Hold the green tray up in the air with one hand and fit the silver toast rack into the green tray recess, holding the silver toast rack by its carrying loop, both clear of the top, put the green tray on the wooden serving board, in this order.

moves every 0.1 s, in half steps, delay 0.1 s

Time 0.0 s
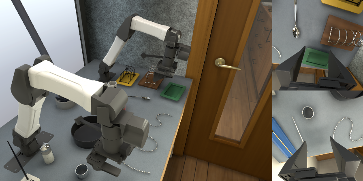C534 R474634347498600502537499593075 L530637484499600500537500593075

hold
R505500509502500499500 L502492504499500498500
R512500523504502495493 L502480508500500496494
R523500544511504490500 L501464515498500492500
R536502569515504486488 L501448520495500487493
R547500593519504481500 L498440528494498485500
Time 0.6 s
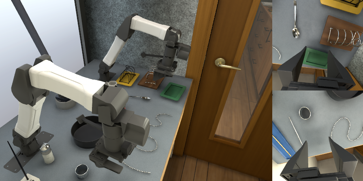C534 R478634353501600506539494592061 L530635486500600500537500593062

R557496606523506479493 L492444533494498485490
R563502609526506480500 L491456543494498485500
R562514608527506482493 L492468549494498479489
R562520608527506482500 L496480558492498475500
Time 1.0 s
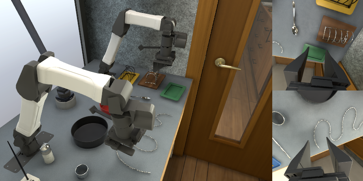C534 R489635372514597521540475588047 L529625493511599496535500594042

R563522609526506485493 L497486564490498471493
R564516611526506485500 L498496566490496471500
R565514613528506484494 L495502565492496471497
R561514615528506484500 L494510559493498472500
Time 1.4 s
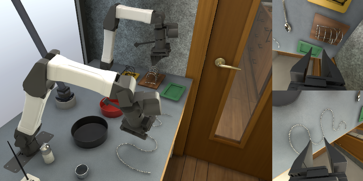C534 R502637393528589536538455581034 L529623506528596491533499594031

R559516616528506484494 L493516553493498474500
R562518617527506482500 L495518543494498480500
R562520612525506483496 L498512530497498486500
R560524609526506485500 L500506518497500490500
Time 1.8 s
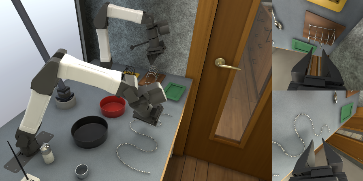C534 R515638414542576549534437570024 L527626516541591488531498595031

R555530607526506485500 L500502509
R556534604525506483500
R561532601526506480496
R567534600526506480500
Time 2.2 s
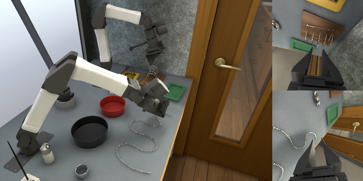C534 R527641434554561558527422557020 L527627517543589488531498595031

R563540600525506483500
R560538600523506484500
R555528593522504482500
R544518576519504484500
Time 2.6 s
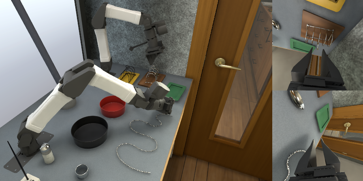C534 R539648452563544564519412542020 L527627517543589488531498595031

R531514556512502489497
R518512536507502496500
R508512520504500498500
hold
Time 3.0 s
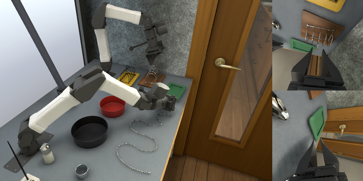C534 R544649462566535566514408535017 L527627517543589488531498595031

hold
hold
hold
R503514505 L502510499500500500500
R505520509502502499500 L504520500501498502500
